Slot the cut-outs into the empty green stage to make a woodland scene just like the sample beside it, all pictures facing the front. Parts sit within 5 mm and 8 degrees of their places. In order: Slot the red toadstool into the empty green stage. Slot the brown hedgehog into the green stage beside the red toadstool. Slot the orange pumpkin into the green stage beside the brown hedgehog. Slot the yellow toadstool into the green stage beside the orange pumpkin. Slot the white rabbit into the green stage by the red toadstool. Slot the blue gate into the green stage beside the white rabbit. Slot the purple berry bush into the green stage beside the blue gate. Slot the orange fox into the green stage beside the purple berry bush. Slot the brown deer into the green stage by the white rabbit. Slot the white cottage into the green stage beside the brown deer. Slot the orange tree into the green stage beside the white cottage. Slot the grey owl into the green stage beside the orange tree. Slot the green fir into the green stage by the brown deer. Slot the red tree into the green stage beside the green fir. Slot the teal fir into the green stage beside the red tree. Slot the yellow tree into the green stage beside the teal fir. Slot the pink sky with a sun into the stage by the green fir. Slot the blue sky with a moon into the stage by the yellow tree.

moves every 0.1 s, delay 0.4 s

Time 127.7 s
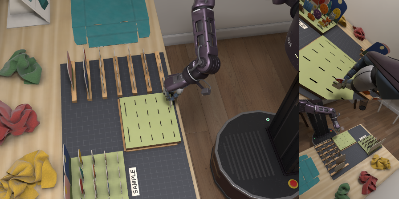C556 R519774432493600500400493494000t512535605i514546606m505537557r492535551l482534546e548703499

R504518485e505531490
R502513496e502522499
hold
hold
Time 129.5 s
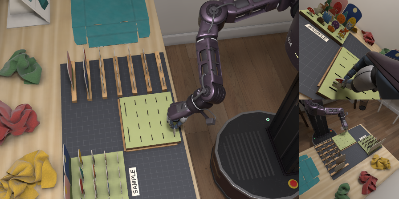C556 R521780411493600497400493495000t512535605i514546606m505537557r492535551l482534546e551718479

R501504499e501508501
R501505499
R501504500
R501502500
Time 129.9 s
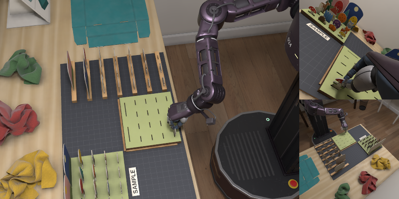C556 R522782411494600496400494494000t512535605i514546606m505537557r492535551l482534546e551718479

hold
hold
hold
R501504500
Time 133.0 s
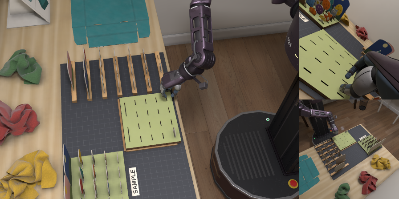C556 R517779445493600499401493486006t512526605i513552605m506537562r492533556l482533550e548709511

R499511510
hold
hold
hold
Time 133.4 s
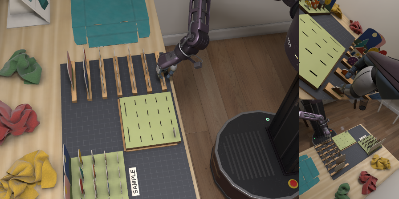C556 R514780466492600498402492484006t512526605i513552605m506537562r492533556l482533550e554708530

R501508499
R501515499
R501519499
R500516499
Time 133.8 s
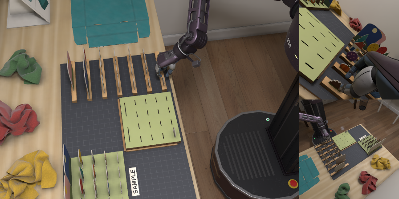C556 R513783469492600499401492485006t512526605i513552605m506537562r492533556l482533550e554710532

hold
R501503500
R501500500
Rt500506499i500496500
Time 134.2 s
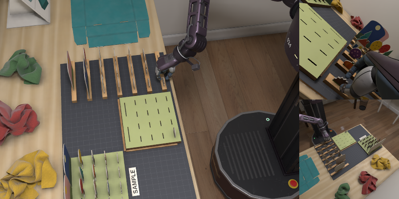C556 R513789469493600499401492485006t512526605i513552605m506537562r492533556l482533550e554713531

hold
Rt500506500i500496500
Rt500504500i500495500
Rt500503500
Rt500505500i500495500
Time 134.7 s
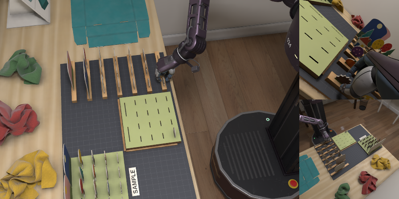C556 R513790469492600499401492485005t512527605i513552605m506537562r492533556l482533550e554715531

R501497499t500502500
R501489499t501504498i501495498m500500499r500501498l501500499e500490501
R501480498m500500497r500500498l501500498
R502475493501501500500t501507498i501493498r500500497
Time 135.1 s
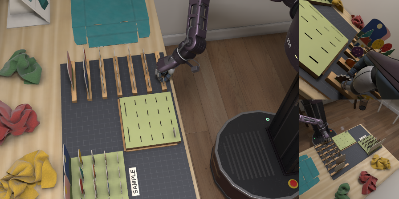C556 R513790469492600499401492485000t512533604i513547606m506537562r492533556l482533550e554715531

R503477485501503500500m500500497l500500498
R504482469500504500500m500500498r500500498l500500498
R506489455500504500500r500501498e486497461
R508494445500504500500e485500449
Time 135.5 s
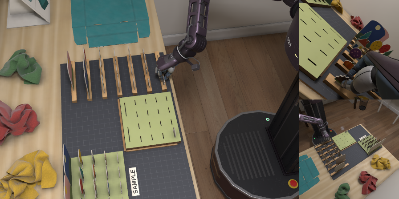C556 R513787468492600499401492485000t513533604i514545605m506537561r492534554l482533550e554712531

R509496441500504500500e488500443
R509496439500504500500
R509497441500504500500
R508501448500503500500e500498445
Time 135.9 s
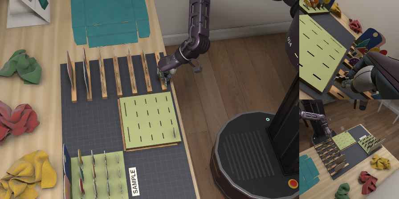C556 R514780459493600499401493489000t512533605i514544606m506537558r492534552l482533547e551709523

R507505457e503497452
R504510472
R503515486
R501511496
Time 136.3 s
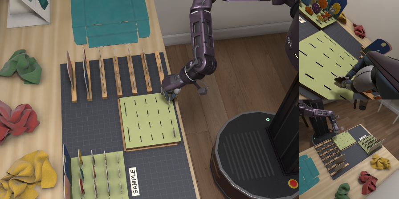C556 R517778436493600500400493494000t512533605i514544606m506537558r492534551l482533547e548710500

R501505499
hold
hold
hold
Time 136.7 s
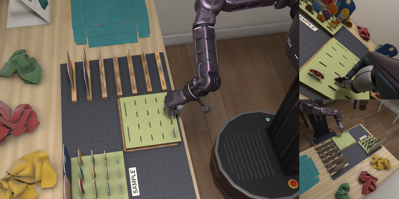C556 R519782424493600500400493496000t512533605i514544606m506537558r492534551l482533547e549711487

R501502500501501499500
R500504501
R501506501501501499500
R501507500
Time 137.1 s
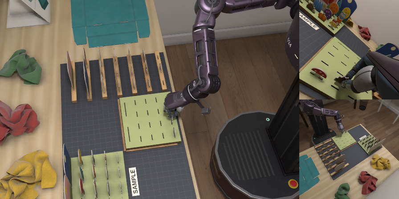C556 R519784423493600500400493496000t512533605i514544606m506537558r492534551l482533547e549712486

R501507499
R501506499
R501506500
R501506500
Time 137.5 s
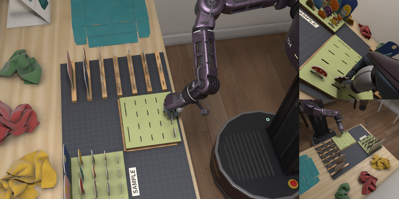C556 R519785424494600501400494497000t512533605i514544606m506537558r492534551l482533547e549713486

hold
hold
hold
R500494500
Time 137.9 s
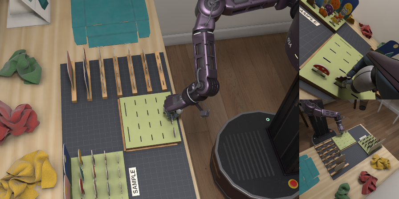C556 R519788424494600501400494497000t512534605i514544606m506537558r492534551l482533547e549715486

R499489499
R499489499
hold
hold
hold
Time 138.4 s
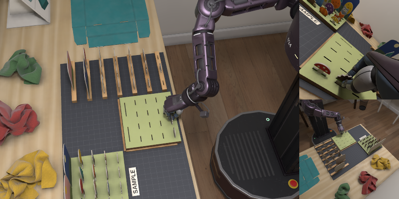C556 R519788424494600501400494497000t512533605i514544606m506537558r492534551l482533547e549716486

hold
R501502501
R501506501501501499500
R502508501
R502509500
R501508500
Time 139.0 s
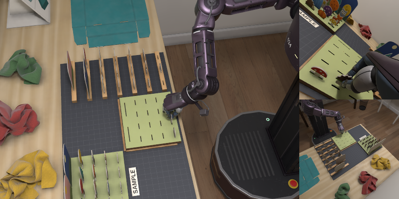C556 R518785424494600501400494497000t512533605i514544606m506537558r492534551l482533547e549714486

R501506500
R501506500
R501505500t503507498i501495498m500500499l500501499
hold
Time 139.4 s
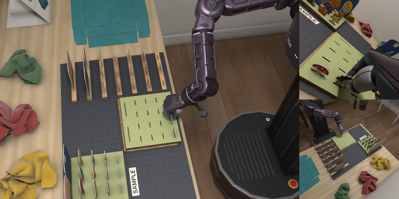C556 R519788424495600502400495498000t512533605i514544606m506537558r492534551l482533547e549716486

hold
hold
hold
R500495499e500494500
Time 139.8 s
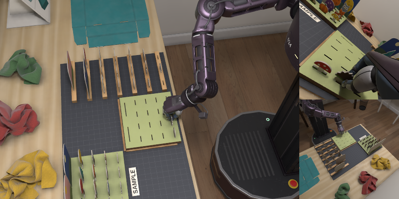C556 R519790424495600502400495498000t512534605i514544606m506537558r492534551l482533547e549718485

R499490499e499491500
R499490499e499492500
Re500496502
hold
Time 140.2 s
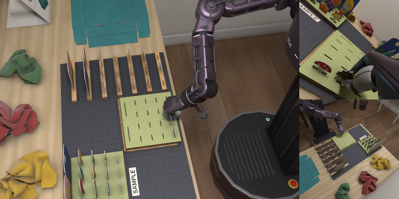C556 R519790424495600502400495498000t513534605i514545606m506537557r492535551l482534546e549718485

hold
R501500499
hold
hold
